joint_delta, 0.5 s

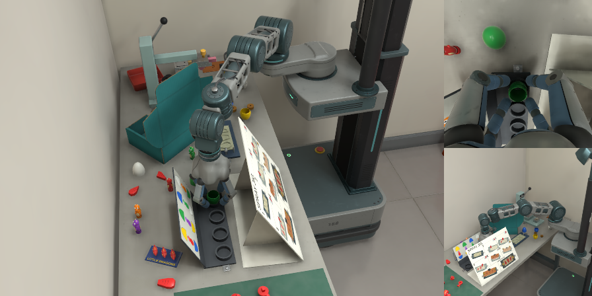R joints -3 -53 67 38 -1 75 -76, 522 463 37, 0 0 -100, -68 73 0, 50, tips 0 -34 157, 34 0 157, 0 34 157, -35 0 157. Torso joints 485. Base. Camera 622 1352 1026, -11 -73 -67, -98 19 -4

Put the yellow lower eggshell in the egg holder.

R610394408583503508535504t500498500i502500500m500502500r500500500
